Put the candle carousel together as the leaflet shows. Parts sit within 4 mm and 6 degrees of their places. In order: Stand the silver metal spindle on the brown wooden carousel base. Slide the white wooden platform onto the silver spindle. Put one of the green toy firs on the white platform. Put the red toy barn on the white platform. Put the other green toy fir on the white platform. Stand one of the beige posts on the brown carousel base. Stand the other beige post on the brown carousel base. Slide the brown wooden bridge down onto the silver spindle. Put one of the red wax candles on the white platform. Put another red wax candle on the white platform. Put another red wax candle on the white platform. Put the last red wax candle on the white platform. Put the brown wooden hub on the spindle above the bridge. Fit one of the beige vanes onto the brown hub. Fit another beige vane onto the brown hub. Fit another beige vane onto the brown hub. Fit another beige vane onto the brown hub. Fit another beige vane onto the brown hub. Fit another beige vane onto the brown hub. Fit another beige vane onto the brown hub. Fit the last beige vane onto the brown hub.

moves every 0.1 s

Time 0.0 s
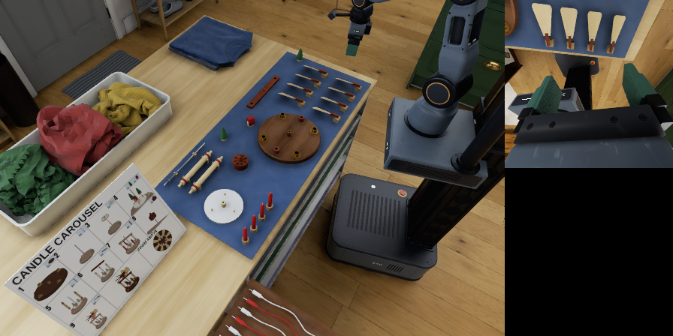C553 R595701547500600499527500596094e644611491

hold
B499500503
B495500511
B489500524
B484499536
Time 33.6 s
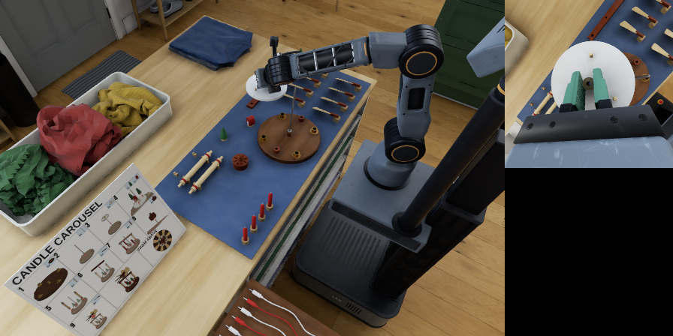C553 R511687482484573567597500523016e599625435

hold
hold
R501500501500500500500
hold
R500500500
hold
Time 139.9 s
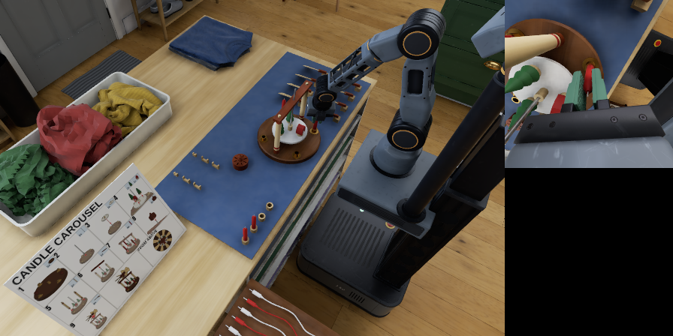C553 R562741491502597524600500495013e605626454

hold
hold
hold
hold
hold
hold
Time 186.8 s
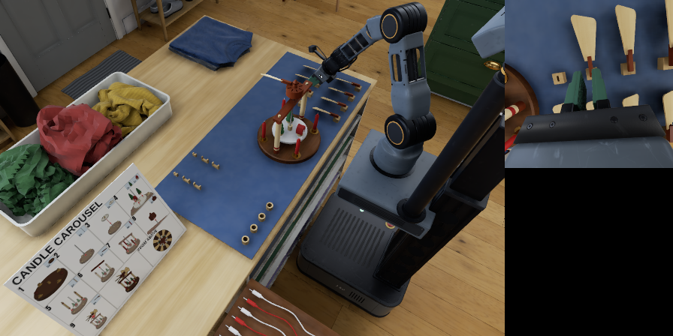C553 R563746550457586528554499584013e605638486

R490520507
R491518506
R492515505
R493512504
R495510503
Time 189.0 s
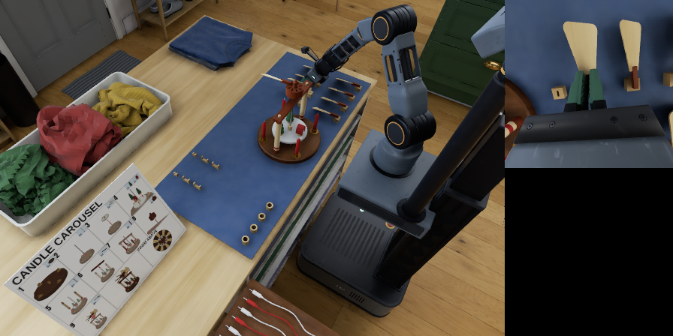C553 R557749553457586528554499584007e602641489

R485466485501490498500
R478462479501485497500
R474461475501483497500
R473460474501482497500
R473460473501481497500
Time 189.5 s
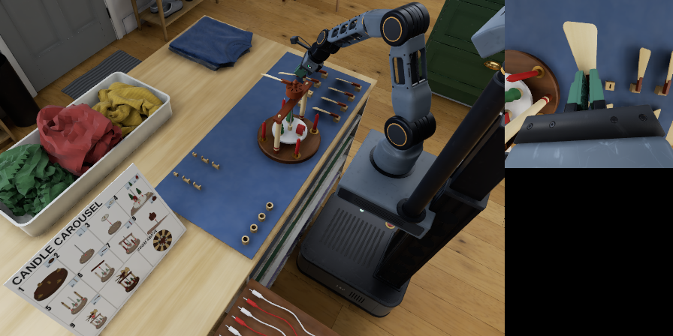C553 R545727541455588518529495596007e603632475

R472460473501481497500
R472460473502481497500
R473460472502481498500
R474460471501481498500
R474460471501481499500
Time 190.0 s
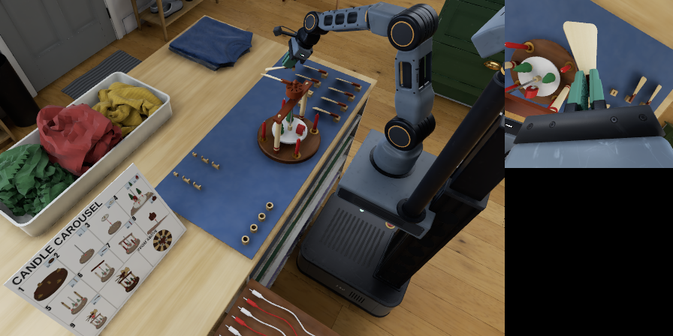C553 R530705526456590505493491599007e604628465

R474461470501481499500
R476462468500481499500
R477462467499481500500
R478463466499481500500
R481467464498480499500
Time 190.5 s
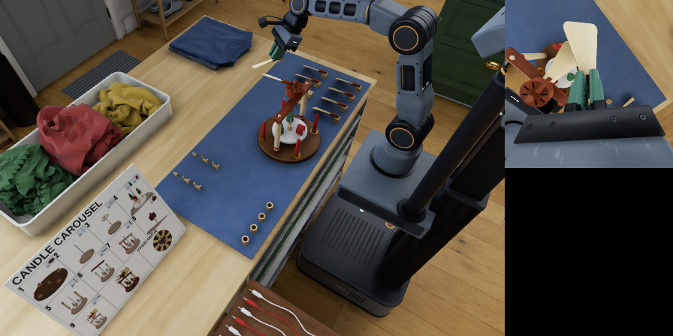C553 R518686510458590491461491592007e603628461

R489475463497481499500
R497484463497481498500
R506495462497481497500
R514506462497482496500
R523516464497483496500
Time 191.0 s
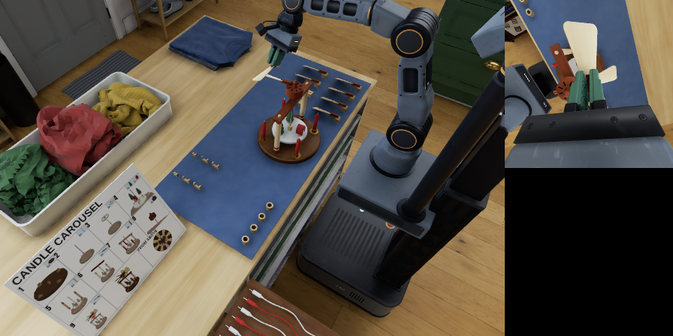C553 R517677488470591472428498569007e603627456

R528523468498485495500
R525522476498488495500
R518517484499492497500
R510509493
R503502498500499499500
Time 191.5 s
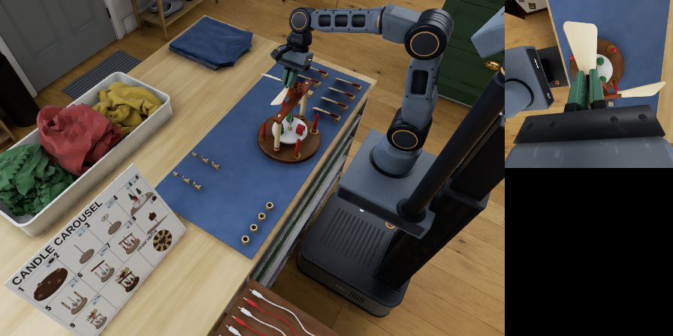C553 R528687476482592465416504555007e610625452

R500500500
hold
R500501500
R500504501500501500500
R500508501
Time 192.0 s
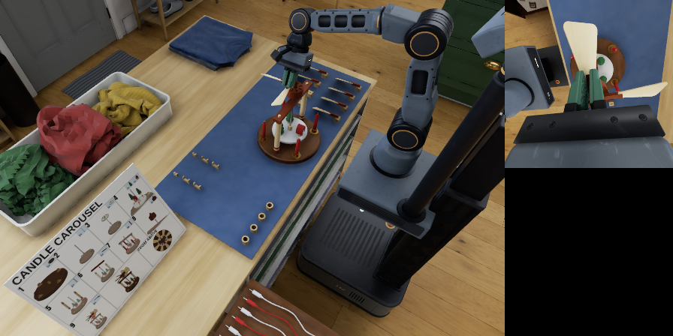C553 R528688476482592465416505555007e609625452

R500508500501501500500
R500506499
R499504498
R499502498499500500500
R500500500495500503500
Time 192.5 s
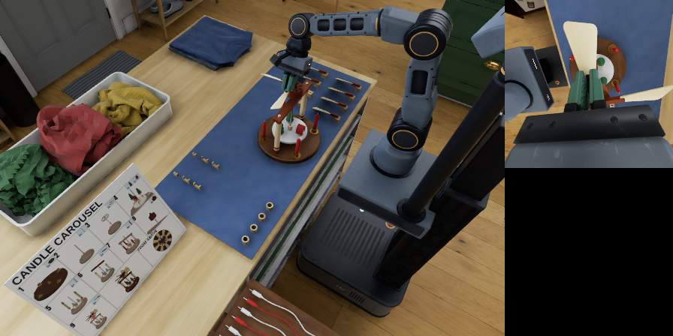C553 R528691475482592466417505555007e609625452

R501499502491501506500
R502499504489501508500
R502499504489501507500
R501499502493500504500
hold
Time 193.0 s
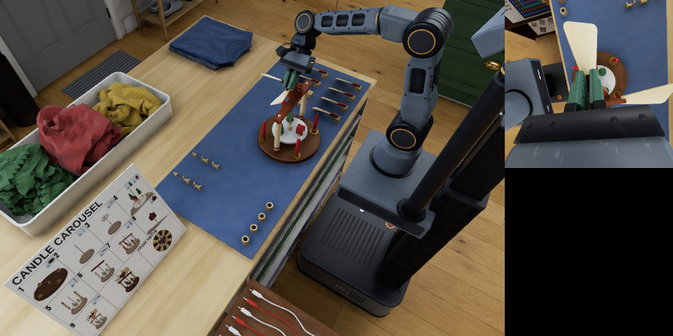C553 R529690477472583451417505556007e609625454

hold
hold
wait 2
R501500500
R501501500
hold
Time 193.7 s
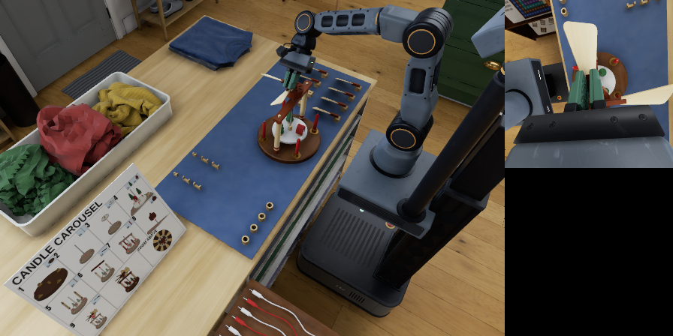C553 R529690476472583451417505556007e609625454

hold
hold
R501503500500500501500
R501506500501500502500
R502507500501499503500
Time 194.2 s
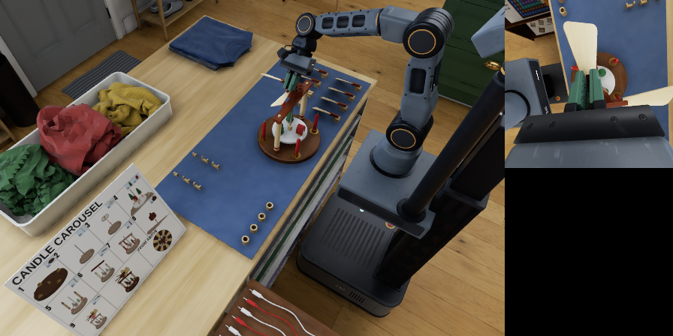C553 R529692476470582452417503555007e609625454

R502507500501499502500
R501504500501500501500
R500501500
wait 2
R500501500500500500510
R500501500500500500506
hold
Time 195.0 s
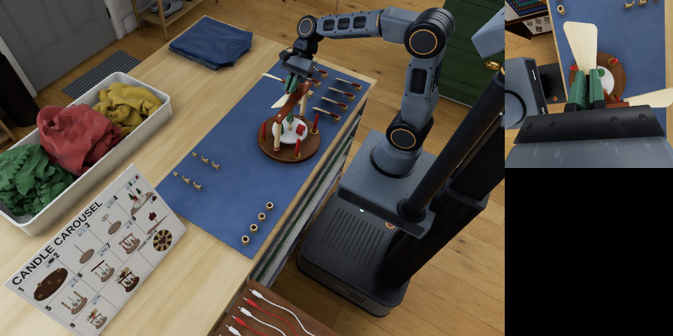C553 R530693476469582453416500555007e610625453

hold
hold
hold
hold
hold
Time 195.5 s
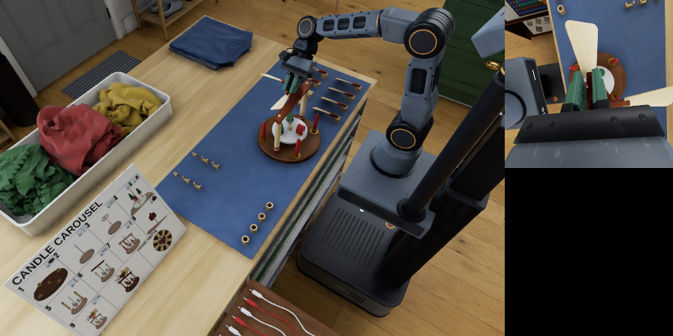C553 R530694476469582452416501555013e610625454

hold
R500490500
R500479501
R502474506500502500500
R506477513500505501500
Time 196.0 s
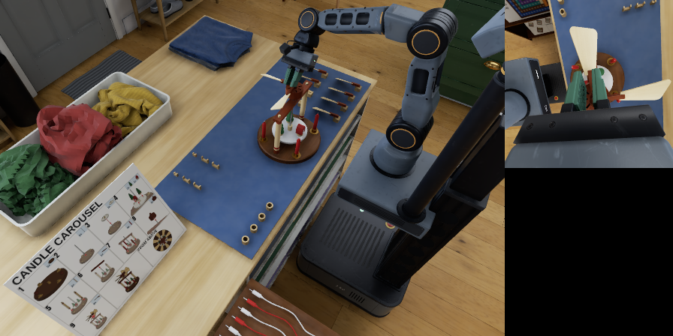C553 R530686477469582453417500556013e612624452

R512489527501510502500
R517501539502514502500
R519510545502516501500
R520514546502517501500
R519516544502518501500
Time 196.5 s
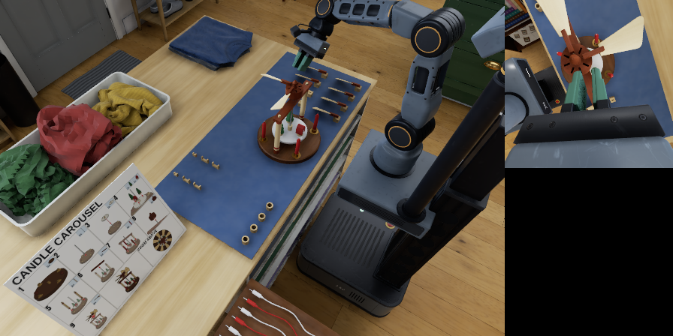C553 R539687498455582465434496575013e615624453

R518519543502518501500
R517523542502518500500
R515524541502518500500
R514525539502518500500
R515527539502518499500
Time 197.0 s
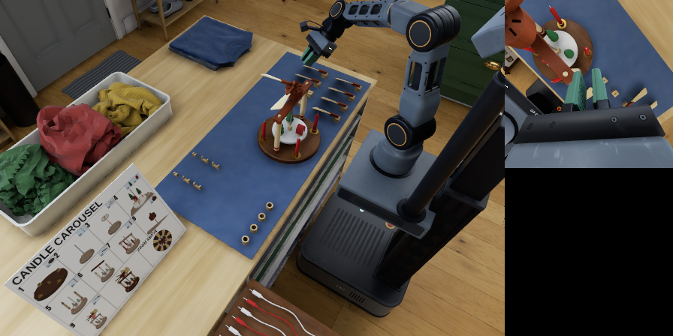C553 R548699521446583485463493593013e614625460

R514528538501518499500
R514529537501518499500
R514529536501518499500
R514529534501518499500
R515529532500518499500
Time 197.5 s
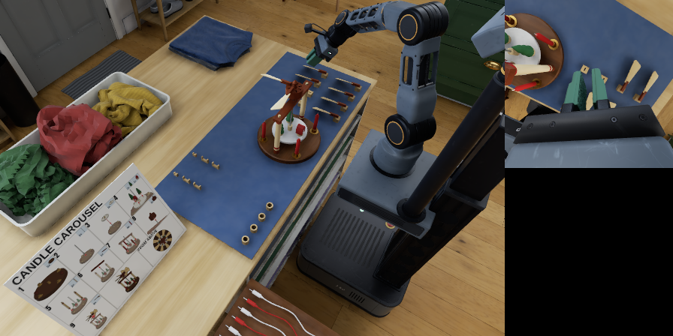C553 R556714540445584504496493600013e612629471

R516529530499518499500
R517530529499518499500
R517530527499518499500
R519530525499519499500
R519529522498518500500
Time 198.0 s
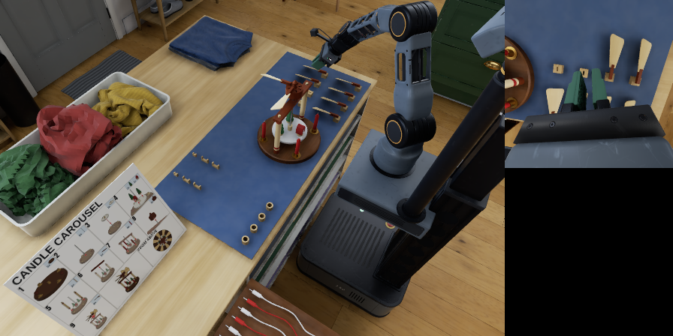C553 R566730556451585520530495595013e610635483

R519528519497517500500
R517526517497516500500
R514521513498513500500
R509514508499508500500
R505507504500504500500
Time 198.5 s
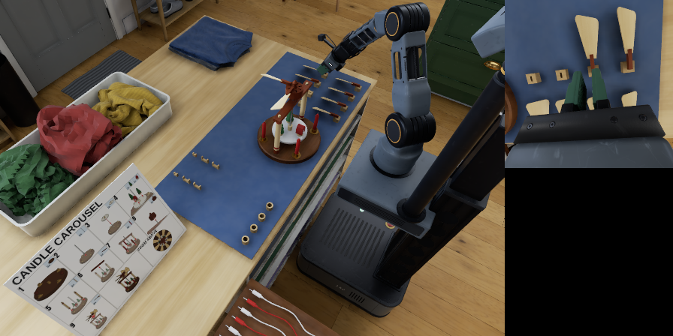C553 R574742564456586528552499585013e611640491

R502502502500502500500
R500500500
hold
hold
hold
R497507502500500500507
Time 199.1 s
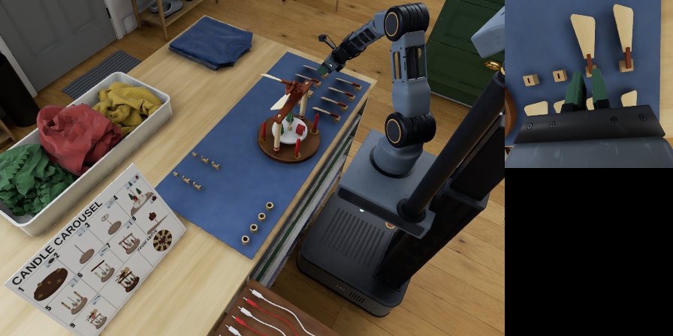C553 R574743564457586529555499584013e611640492

R493514505
R490519507
R489520507
R490519506
R492515505
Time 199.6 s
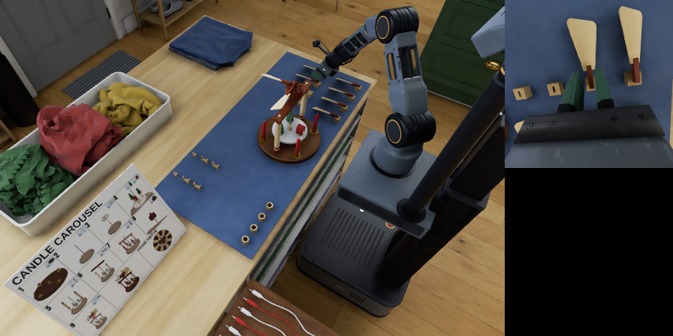C553 R570751567457586528555500584020e607647499

R494512504
R496510503
R497505502
hold
hold
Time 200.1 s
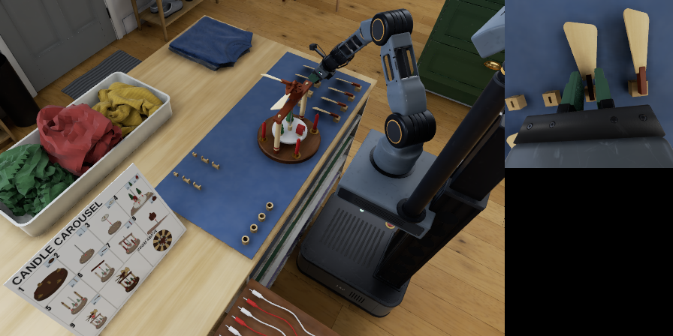C553 R567757569457586529555499584020e605651501

hold
R500500500500500500480
hold
hold
hold
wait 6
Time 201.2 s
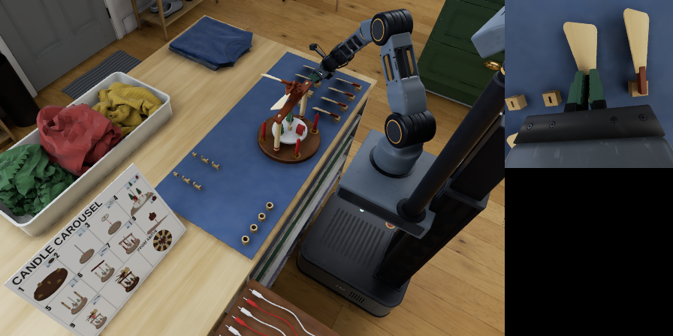C553 R567757569457586529555499584007e605650501

R500489500
R500478500
R502472499499501499500
R502471498499503499500
R503472496499506498500
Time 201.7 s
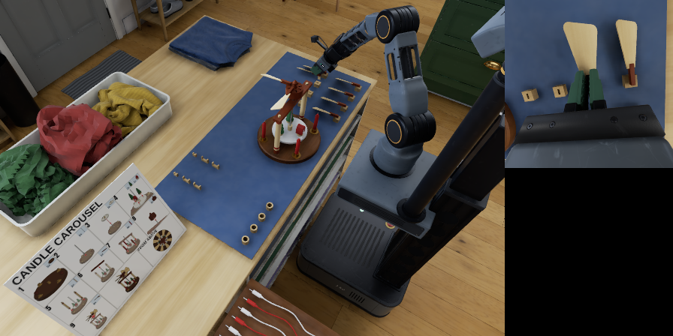C553 R568746569458586529557500582007e607644495

R505474495498509497500
R506476494497510497500
R507476494496511497500
R507476493496511496500
R507475492496512496500
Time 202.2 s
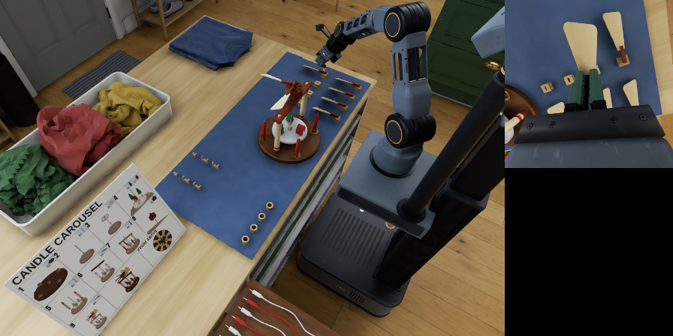C553 R571731565470590531571500570007e609636485

R506473490496513496500
R506470488496515496500
R504469485496516497500
R501469481496517498500
R498469477496518498500
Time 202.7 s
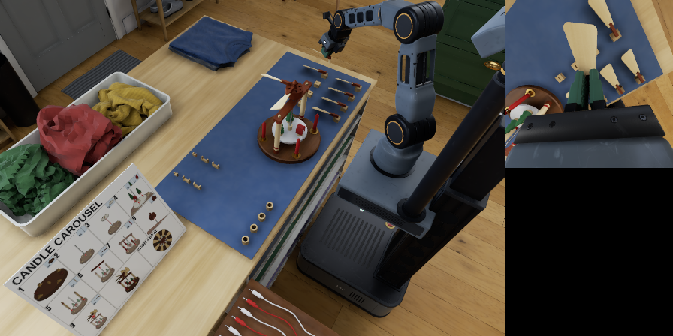C553 R574715558484594531588499547007e611629473

R494469473496518498500
R491471470497518499500
R489473467498519499500
R486474464499519499500
R483475462500518499500
